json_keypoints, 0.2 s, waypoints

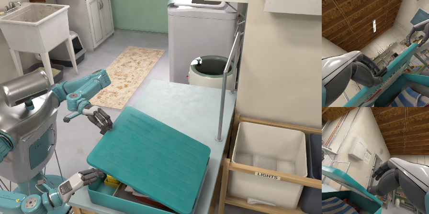R 732 -328 1057, 43 79 -43, 59 11 80, 30, tips 15 24 125, 21 69 126, 4 70 125. L 652 -82 1071, 73 -26 -63, -59 21 -78, 17, tips 15 -31 124, 21 -63 125, 4 -63 125. Base. Camera 1222 -974 1893, -28 77 -57, 95 31 -4
{"right": {"points": [680.8, -422.8, 1108.0, 717.7, -330.3, 1036.6, 747.3, -324.8, 1076.5], "thumb": [15.1, 24.5, 124.8], "index": [20.9, 68.9, 125.7], "middle": [4.0, 69.9, 125.4]}, "left": {"points": [564.3, -51.1, 1146.7, 641.3, -78.1, 1056.8, 663.1, -85.8, 1085.4], "thumb": [15.1, -31.4, 124.3], "index": [21.0, -63.3, 125.3], "middle": [4.5, -63.0, 125.5]}, "base": [0.0, 0.0, 0.000]}

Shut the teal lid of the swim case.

{"right": {"points": [685.5, -418.3, 1137.3, 722.2, -333.4, 1058.9, 741.7, -324.3, 1085.3], "thumb": [15.1, 32.9, 124.7], "index": [20.9, 59.5, 125.8], "middle": [4.0, 62.0, 125.4]}, "left": {"points": [557.7, -49.4, 1127.2, 633.3, -77.6, 1036.7, 654.5, -85.3, 1063.6], "thumb": [15.1, -32.4, 124.3], "index": [21.0, -63.8, 125.1], "middle": [4.5, -62.2, 124.5]}, "base": [0.8, 0.0, 0.000]}
